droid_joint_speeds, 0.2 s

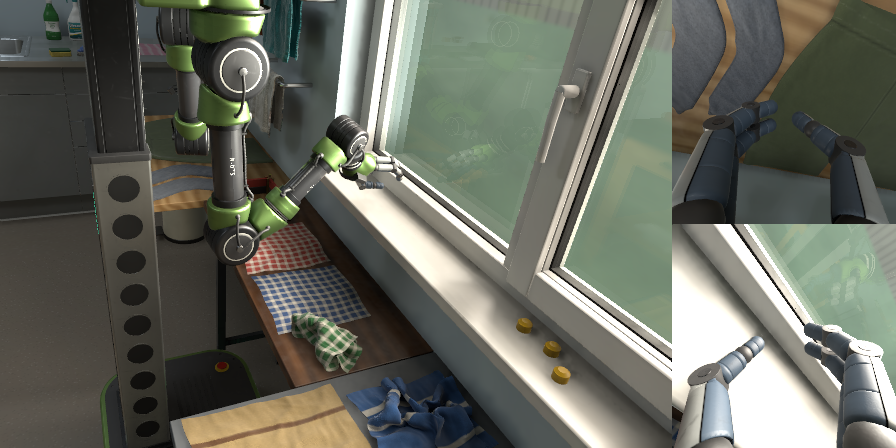R joints -5 -5 139 24 -105 32, 525 -132 274, 89 12 -45, 44 -52 73, 44, tips 0 -31 146, 12 30 146, -12 30 146. L joints 75 13 111 -16 -87 -160, 178 703 172, 0 0 -100, -17 98 0, 16, tips 0 17 146, 12 -15 146, -12 -15 146. Torso joints 629. Base. Camera -176 -1207 822, 41 78 -48, 91 -41 10

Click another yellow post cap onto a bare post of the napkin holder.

[0.36, 0.00, -0.01, -0.20, 0.00, -0.92, 0.65, 0.000, 0.000, 0.000, 0.000, 0.000, 0.000, 0.000, 0.000, 0.000, 0.00, 0.00, 0.00, 0.00, 0.00, 0.00, 0.88, 0.000, 0.000, 0.000, 0.000, 0.000, 0.000, 0.000, 0.000, 0.000, 0.000, 0.000, 0.000, 0.00]
